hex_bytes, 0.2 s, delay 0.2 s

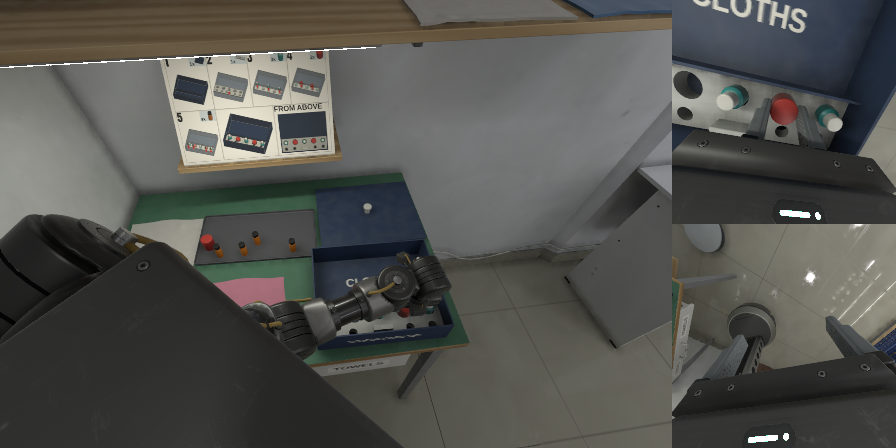R 621 420 -71, 0 100 0, 79 0 -61, 110. L 182 773 365, -3 99 16, 100 2 10, 35. Base. Head 38 50. Camera 829, 0 77 64, 100 0 0

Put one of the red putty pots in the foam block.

8008008008008008000007FA7FD823800800800BC1800800800800800
